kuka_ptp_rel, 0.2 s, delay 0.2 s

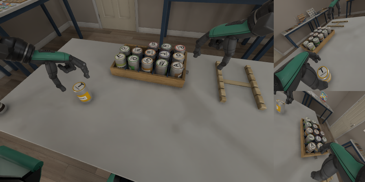R joints 108 53 -91 106 95 -56 0, 534 -98 976, 2 0 -100, 60 80 2, 71, tips 15 4 125, 24 90 126, 7 90 126, -10 40 66, -21 39 60. L joints 94 112 -86 125 119 -56 -20, 363 340 932, -13 -25 -96, -86 50 -1, 75, tips 14 -2 124, 24 -92 126, 6 -91 125, -10 -40 66, -22 -39 59. Torso joints 203. Base. Head 17 43. Camera 153 24 1243, 57 21 -79, 29 -96 -5

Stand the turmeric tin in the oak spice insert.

R: GRIP(71.2)
L: PTP_REL {A1 -1.11, A2 -0.35, A3 -1.78, A4 -0.27, A5 -0.52, A6 2.26, A7 -1.36}
L: GRIP(64.0)
L: SET_thumb({thumb_x -0.2, thumb_y -2.2, thumb_z 0.0})
L: SET_index({index_x 0.0, index_y 1.9, index_z 0.0})
L: SET_middle({middle_x 0.0, middle_y 2.5, middle_z 0.0})
